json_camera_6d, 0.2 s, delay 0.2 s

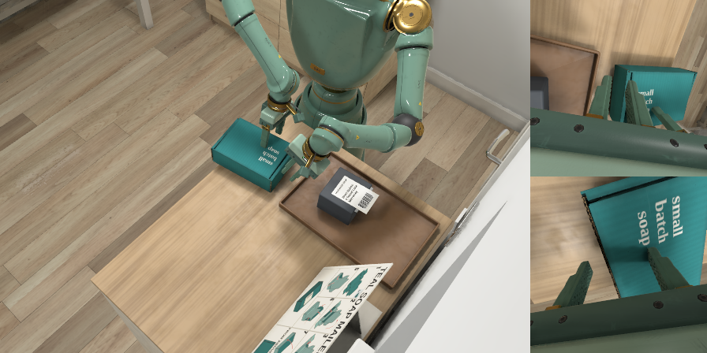R 20 -123 1495, -14 69 71, -54 54 -64, 75. L 69 -9 1342, -44 46 77, -72 -70 0, 20. Base. Camera 2061, 2 -55 -84
{"right": {"position": [0.020, -0.123, 1.495], "rotation": [0.827, 0.477, -0.298, -0.544, 0.544, -0.639], "gripper": 0.075}, "left": {"position": [0.069, -0.009, 1.342], "rotation": [-0.543, 0.551, -0.634, -0.715, -0.699, 0.005], "gripper": 0.020}, "base": [0.000, 0.000, 0.000]}

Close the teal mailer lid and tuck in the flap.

{"right": {"position": [0.021, -0.116, 1.509], "rotation": [0.828, 0.477, -0.295, -0.545, 0.561, -0.623], "gripper": 0.074}, "left": {"position": [0.068, -0.007, 1.342], "rotation": [-0.544, 0.550, -0.634, -0.715, -0.699, 0.007], "gripper": 0.020}, "base": [0.000, 0.000, 0.000]}
